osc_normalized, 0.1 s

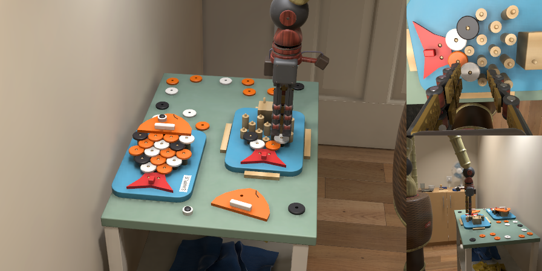R 426 204 856, 1 0 -100, 50 -87 0, 40. Base. Camera -244 1333 1669, 52 -65 -55, -79 -62 -2

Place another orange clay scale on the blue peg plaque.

[0.089, -0.073, 0.059, 0.000, 0.000, 0.000, 0.35, 0.000, 0.000, 0.000]
